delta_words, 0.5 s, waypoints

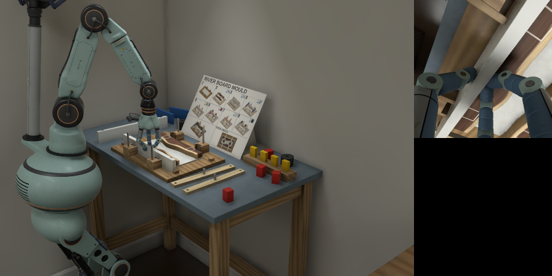R -246 863 2043, -4 100 -2, 76 5 65, 9, tips 0 -17 146, 5 9 141, -6 9 141. Base. Camera 931, 0 37 93, 100 0 0

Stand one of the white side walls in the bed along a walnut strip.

R down 1 near 1 tipaway 0 close 9t500508497i495495497m505495497 B500500500
